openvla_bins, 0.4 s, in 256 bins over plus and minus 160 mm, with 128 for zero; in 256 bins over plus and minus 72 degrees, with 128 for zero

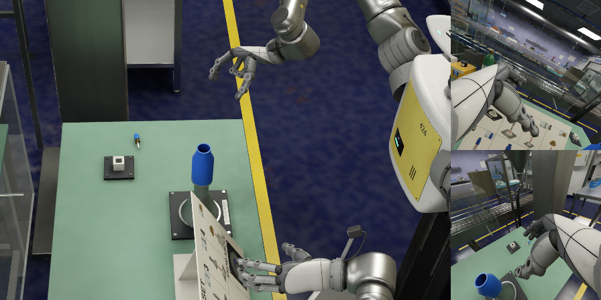R 2 -171 1867, -53 81 24, -65 -57 50, 77, tips 11 4 134, 26 98 136, 7 98 136, -11 44 71. L 82 218 1472, -60 -22 77, 79 -30 53, 104, tips 9 10 133, 25 -112 135, 6 -113 135, -11 -113 131. Base. Camera 1595, 7 -70 -72

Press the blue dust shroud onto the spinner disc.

129 114 129 128 128 128 189 128 128 128 128 128 128 128 128 128 128 128 128 127 128 128 128 128 128 255 128 128 128 128 128 128 128 128 128 128 128 128 128 128 128
